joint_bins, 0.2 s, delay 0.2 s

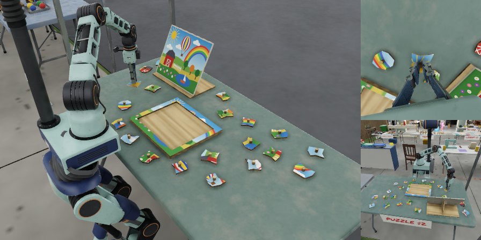R joints -55 56 -17 72 17 54 75, 460 440 79, 0 1 -100, 64 77 1, 12. Torso joints 329. Base. Camera -284 -1068 1019, 46 66 -59, 81 -59 -3

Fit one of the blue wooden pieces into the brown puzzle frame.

150 118 145 146 112 117 55 1 128 128 128 128
